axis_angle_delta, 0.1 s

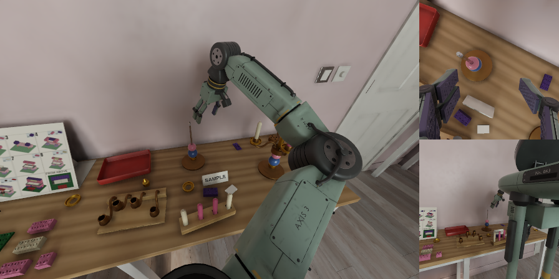R 776 -124 290, 34 18 -92, 46 -89 -1, 84. Base. Camera 241 -19 562, 79 -18 -59, -22 -98 0

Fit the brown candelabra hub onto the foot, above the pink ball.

position: 1.5 -3.9 0.2; rotation: -0.21 0.27 0.94 7.7
base: 0.0 0.0 0.0
